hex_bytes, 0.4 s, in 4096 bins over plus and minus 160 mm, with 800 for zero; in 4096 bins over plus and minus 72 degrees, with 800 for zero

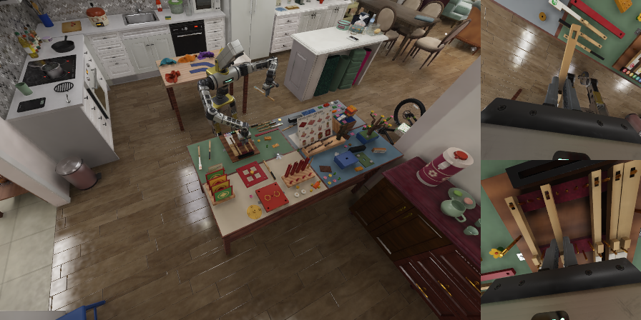R 69 1359 1200, 0 100 0, -91 0 -41, 11. L 281 1124 1606, 0 100 0, -77 0 -63, 11. Base. Camera 1407, 2 80 60, 100 -3 0

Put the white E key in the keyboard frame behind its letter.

8027FD84F800800800FFC800800800800800800FFF800800800
